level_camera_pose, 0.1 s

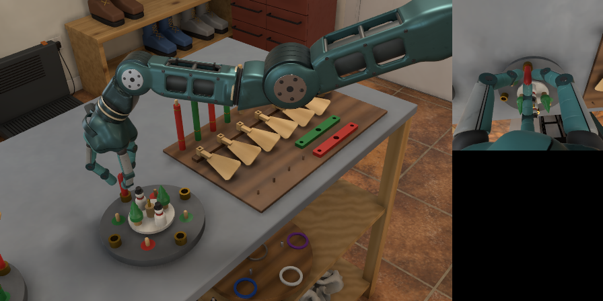R -245 611 734, 0 100 0, 100 0 10, 18, tips 0 -18 151, 15 9 152, -14 8 152. Base. Camera 690, -3 60 80, 100 5 0
R439653433500600500600500510018t500500500i500500500m500500500 B500500500

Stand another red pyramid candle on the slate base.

R439653433500600500600500510034t500493501i507505500m493505500
